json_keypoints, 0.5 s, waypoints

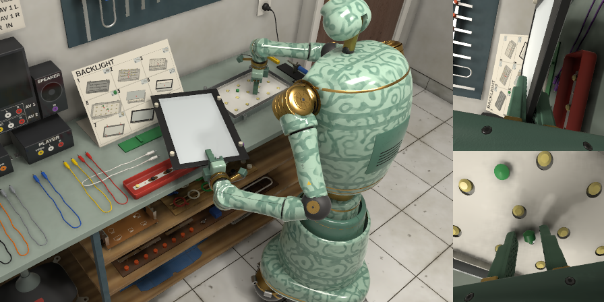R 584 -90 33, 1 0 -100, 68 -73 1, 30. L 309 393 112, 93 -38 1, 1 1 -100, 7. Base. Camera -691 1236 1314, 54 -50 -67, -64 -77 6
{"right": {"points": [582.6, -90.1, 153.4, 566.6, -71.8, 33.2, 600.5, -108.5, 33.5]}, "left": {"points": [197.8, 437.9, 110.6, 309.1, 392.9, 98.3, 308.7, 392.6, 125.1]}, "base": [0.0, 0.0, 0.000]}

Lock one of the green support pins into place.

{"right": {"points": [582.3, -91.0, 155.1, 576.6, -83.7, 35.0, 590.2, -98.4, 35.1]}, "left": {"points": [197.8, 437.8, 109.3, 309.3, 392.6, 102.8, 308.6, 392.6, 122.8]}, "base": [0.0, -0.5, 0.000]}
